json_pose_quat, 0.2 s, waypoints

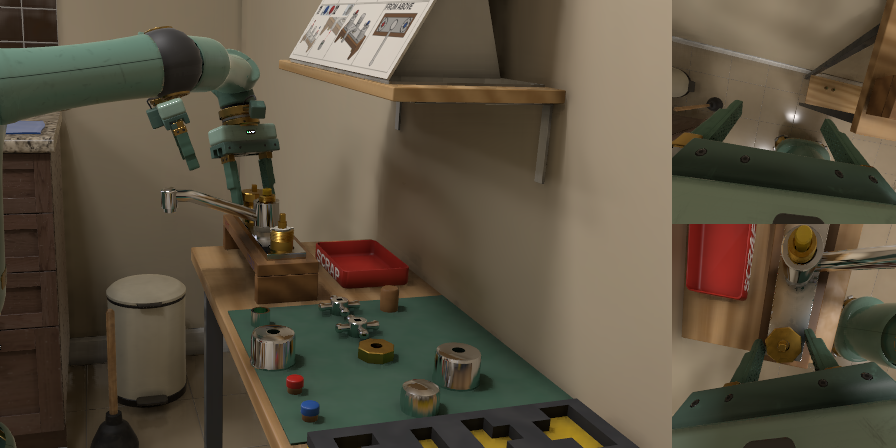R 552 54 97, 12 -31 -94, -92 -39 1, 56. L 473 309 120, 34 0 -94, 0 -100 0, 110. Base. Camera 298 -1183 385, 30 92 -25, 95 -30 4
{"right": {"position": [0.552, 0.054, 0.097], "rotation": [0.097, 0.823, -0.543, 0.139], "gripper": 0.056}, "left": {"position": [0.473, 0.309, 0.120], "rotation": [0.002, 0.985, -0.002, 0.174], "gripper": 0.110}, "base": [0.000, 0.000, 0.000]}

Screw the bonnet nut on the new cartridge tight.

{"right": {"rotation": [0.086, 0.855, -0.491, 0.145]}}
